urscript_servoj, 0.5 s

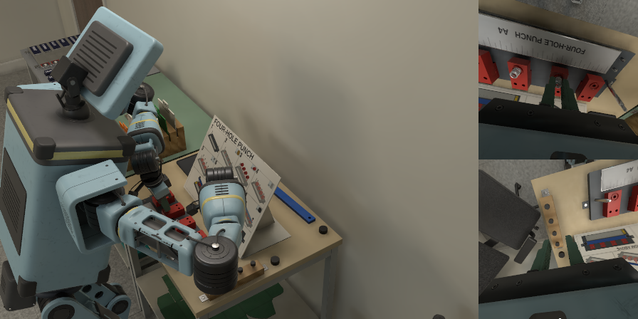R joints 109 72 -93 136 86 -87 64, 338 -298 182, 0 0 -100, 1 100 0, 30. L joints 97 17 -107 129 56 -88 117, 298 38 73, 21 1 -98, 0 100 1, 13. Torso joints 455. Base. Camera -168 -1279 1280, 40 69 -60, 85 -53 -4
servoj([1.9055, 1.2651, -1.6299, 2.3790, 1.5051, -1.5164, 1.1225]) # right
rq_move(186) # right
servoj([1.6967, 0.2942, -1.8699, 2.2580, 0.9789, -1.5372, 2.0350]) # left
rq_move(226) # left
set_torso([0.455])
set_base([0.000, 0.000, 0.0000])

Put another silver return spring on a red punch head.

servoj([1.6895, 0.2923, -1.8756, 2.2525, 0.9694, -1.5340, 2.0351]) # left
rq_move(255) # left
